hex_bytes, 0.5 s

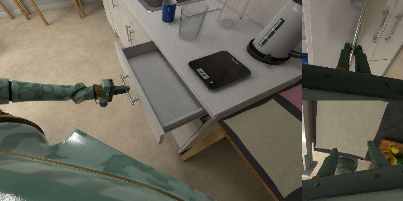R 449 250 99, 1 100 1, 77 0 -63, 61. L -124 517 388, 84 38 38, -34 93 -15, 12. Base. Head 25 58. Camera 1322, 0 85 53, 100 0 0

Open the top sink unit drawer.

8008008008008008007237F883A770800800800FEF800800800800800
